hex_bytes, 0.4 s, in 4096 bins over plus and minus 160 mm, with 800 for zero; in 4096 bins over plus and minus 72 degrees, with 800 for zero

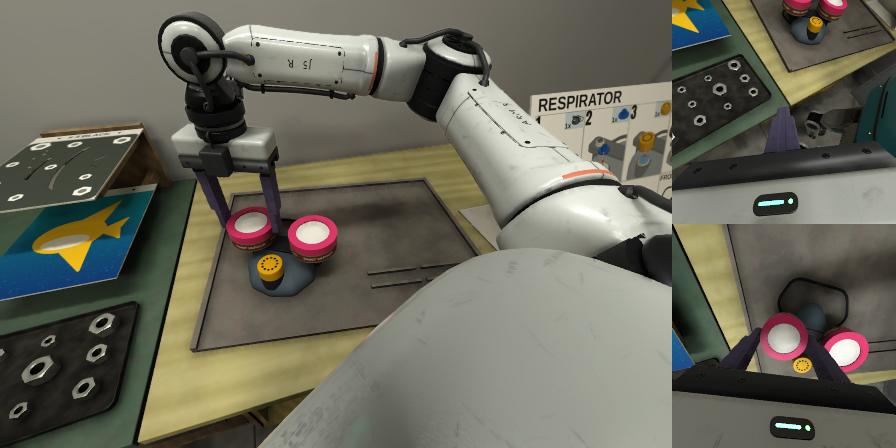R -153 308 336, 0 100 1, 99 0 -12, 83. L -303 305 -5, 31 76 56, 95 -26 -17, 0. Base. Head -44 43. Camera 412, 0 68 73, 100 0 0

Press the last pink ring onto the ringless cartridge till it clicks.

7FF7F97F3800800800224800800800800800800AFF800800800800800
